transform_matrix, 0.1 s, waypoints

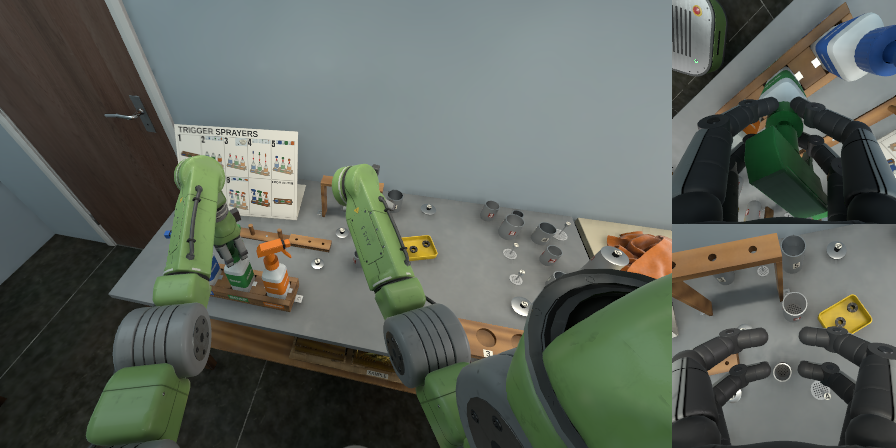R 621 -338 201, 41 -40 -82, -70 -71 0, 25, tips 18 -21 131, 18 21 131, -18 21 131, -18 -21 131. L 638 42 172, 0 0 -100, 96 29 0, 10, tips 19 13 145, 18 -13 145, -18 -14 145, -18 14 145. Base. Head -22 48. Camera 107 -30 804, 62 -25 -74, -37 -93 0
right matrix: 0.587 -0.699 0.408 0.621 -0.572 -0.715 -0.402 -0.338 0.573 0.002 -0.819 0.201; gripper: 0.025; thumb: 0.018 -0.021 0.131; index: 0.018 0.021 0.131; middle: -0.018 0.021 0.131; ring: -0.018 -0.021 0.131
left matrix: -0.287 0.958 0.001 0.638 0.958 0.287 0.002 0.042 0.001 0.002 -1.000 0.172; gripper: 0.010; thumb: 0.019 0.013 0.145; index: 0.018 -0.013 0.145; middle: -0.018 -0.014 0.145; ring: -0.018 0.014 0.145
base: 0.000 0.000 0.000
head: -0.382 0.835

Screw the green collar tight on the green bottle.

right matrix: 0.587 -0.699 0.408 0.621 -0.572 -0.715 -0.402 -0.338 0.573 0.003 -0.820 0.201
left matrix: 0.449 0.893 0.000 0.639 0.893 -0.449 0.001 0.041 0.001 0.000 -1.000 0.172; gripper: 0.000; thumb: 0.019 0.004 0.142; index: 0.018 0.003 0.138; middle: -0.018 0.001 0.138; ring: -0.018 -0.002 0.139
head: -0.374 0.837
